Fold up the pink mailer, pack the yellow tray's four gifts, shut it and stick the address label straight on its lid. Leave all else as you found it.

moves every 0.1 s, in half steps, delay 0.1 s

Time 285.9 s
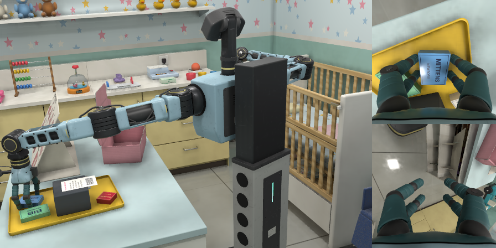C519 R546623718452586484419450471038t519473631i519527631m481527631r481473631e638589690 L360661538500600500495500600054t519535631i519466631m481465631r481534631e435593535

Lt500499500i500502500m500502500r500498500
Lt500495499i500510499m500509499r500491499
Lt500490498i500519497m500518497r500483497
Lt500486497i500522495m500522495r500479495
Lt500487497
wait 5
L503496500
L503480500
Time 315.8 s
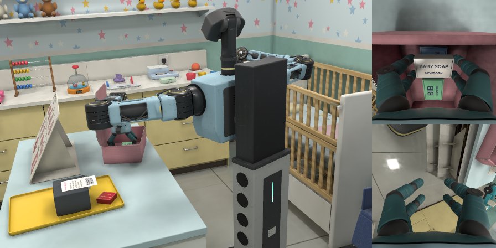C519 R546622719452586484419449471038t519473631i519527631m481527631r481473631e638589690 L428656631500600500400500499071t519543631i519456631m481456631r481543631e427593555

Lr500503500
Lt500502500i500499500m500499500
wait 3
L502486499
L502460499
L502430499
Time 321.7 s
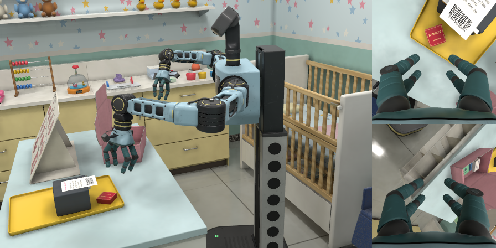C519 R465622725482586453471449419038t519473631i519527631m481527631r481473631e545589778 L438638547482598488426494567054t519535631i519465631m481465631r481535631e520590528

L469506450482570503500
L480502468487546503500
L491500482
hold
hold
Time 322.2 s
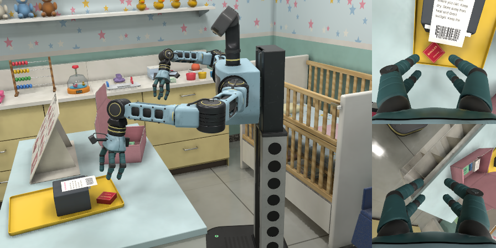C519 R465622725483586453471450419038t519473631i519527631m481527631r481473631e546588778 L433639541476596487451500587054t519535631i519465631m481465631r481535631e520590528

hold
hold
L500516500500500503500
L498532501498500504500
L497550500496500505500
L496560498495500506500
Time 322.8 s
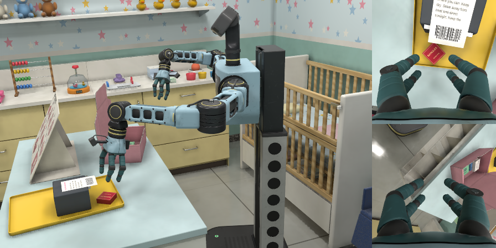C519 R465622725483586453471449419038t519473631i519527631m481527631r481473631e545588778 L433642541475596486451500587054t519535631i519465631m481465631r481535631e520590528

L492562496
L491560495
L489554493
L488548491502500499500
L488540491505500496500
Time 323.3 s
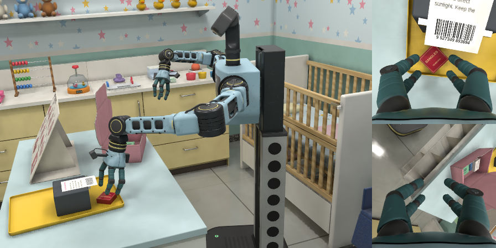C519 R465622725483586453471450419038t519473631i519527631m481527631r481473631e545588778 L430654540473595484451501587054t519535631i519465631m481465631r481535631e519593529

L488532491505500494500
L491524495505500494500
L492518496505500494500
L495510496
hold
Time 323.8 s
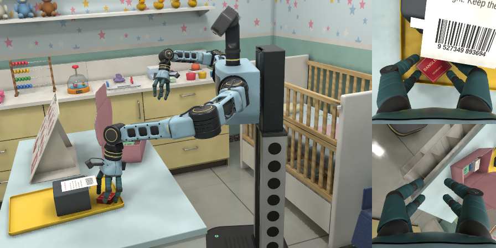C519 R465622725483586453471449419038t519473631i519527631m481527631r481473631e546588778 L428660538477597488451500587054t519535631i519465631m481465631r481534631e516595531

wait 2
L500504500r500501500
hold
L500506500500500497500m500500501
L500508500504500492500
L500508500505500491500
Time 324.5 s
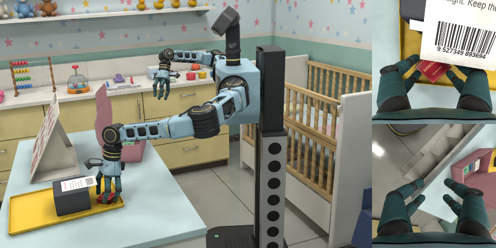C519 R466622725483586453471449419038t519473631i519527631m481527631r481473631e545589778 L428660538478597488451500587054t519535631i519465631m481465631r481534631e514595531

hold
Lr500502500
hold
L502506499
Lr500502501
Lm500502501
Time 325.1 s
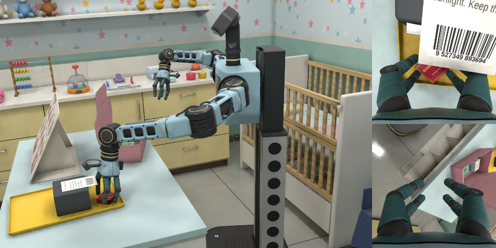C519 R466622725482586453471449419038t519473631i519527631m481527631r481473631e545589778 L428660538483598490451500587054t519535631i519465631m481464631r481535631e512595533

Lt500495500i500505500m500505500r500496500
L502502499r500495500
L502500499t500495500i500505500
L502498499t500495500i500505500m500505500r500495500
Lt500495500i500505500m500505500r500495500
Lt500495500i500505500m500505500r500495500
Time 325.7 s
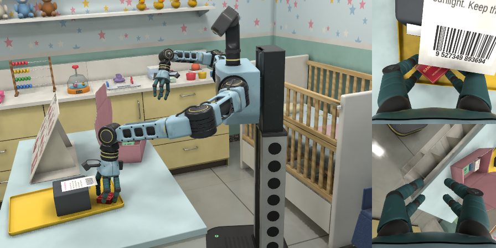C519 R465623725483586453471449419038t519473631i519527631m481527631r481473631e545589778 L428660538483598490451500587043t519529631i519470631m481467631r481531631e512595533

Lt500495500i500506500m500505500r500495500
Lt500499500i500502500m500502500r500498500
L503498500498500501500t500495499i500510498m500509498r500491498
L507496502495500509500t500490497i500517495m500517496r500483496
L509490505491500517500t500487496i500521493m500521494r500479494
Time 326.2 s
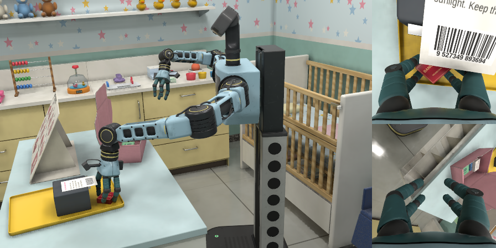C519 R465622725483586453471450419038t519473631i519527631m481527631r481473631e546589778 L428660538482598489451500587034t519524631i519474631m481471631r481528631e513595532

L513478507491500517500
L517466509495500509500
L532442518500500500500
L550422529504500492500
L572406543507500489500
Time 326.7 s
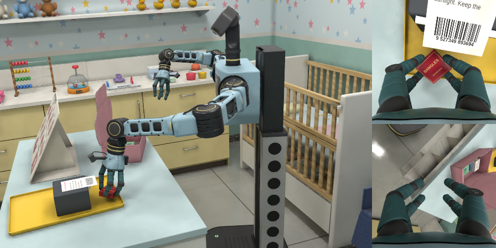C519 R465622725483586453471450419038t519473631i519527631m481527631r481473631e545588778 L432652541476596486451500587032t519524630i519475631m481472631r481527631e519593529

L581402556509496488500
L554416580505482491500e500476503
L514438603502466493500e447476523
L466462623500450497500
L436480633497442500500
